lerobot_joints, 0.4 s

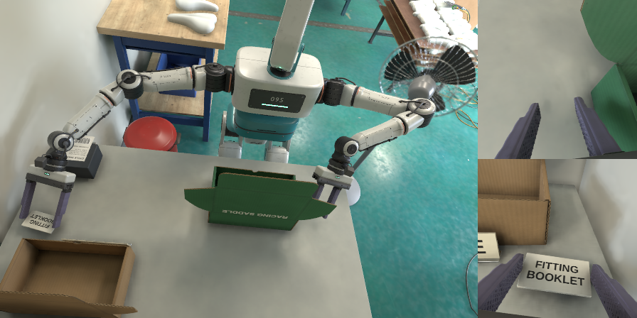R joints 97 75 -112 46 -48 31 -38, 600 -742 844, 79 -16 -59, -20 -98 0, 99. L joints 122 57 -122 130 -118 54 89, 502 180 863, 62 -20 -76, -1 -97 25, 51. Torso joints 216. Base. Camera 952 -205 1781, -58 8 -81, -3 99 12
{"right_j1.pos": 96.9, "right_j2.pos": 74.8, "right_j3.pos": -112.5, "right_j4.pos": 46.1, "right_j5.pos": -47.7, "right_j6.pos": 31.1, "right_j7.pos": -37.6, "right_grip.pos": 78, "left_j1.pos": 121.5, "left_j2.pos": 57.3, "left_j3.pos": -121.7, "left_j4.pos": 130.4, "left_j5.pos": -118.2, "left_j6.pos": 53.6, "left_j7.pos": 89.0, "left_grip.pos": 40, "t1.pos": 216.1, "forward.pos": 0.0, "left.pos": 0.0, "turn_left.pos": 0.0}

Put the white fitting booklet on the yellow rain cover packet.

{"right_j1.pos": 114.3, "right_j2.pos": 89.6, "right_j3.pos": -114.4, "right_j4.pos": 76.5, "right_j5.pos": -81.5, "right_j6.pos": 39.4, "right_j7.pos": -12.7, "right_grip.pos": 75, "left_j1.pos": 121.5, "left_j2.pos": 57.3, "left_j3.pos": -121.7, "left_j4.pos": 130.4, "left_j5.pos": -118.2, "left_j6.pos": 53.6, "left_j7.pos": 89.0, "left_grip.pos": 40, "t1.pos": 216.0, "forward.pos": 0.0, "left.pos": 0.0, "turn_left.pos": 0.0}
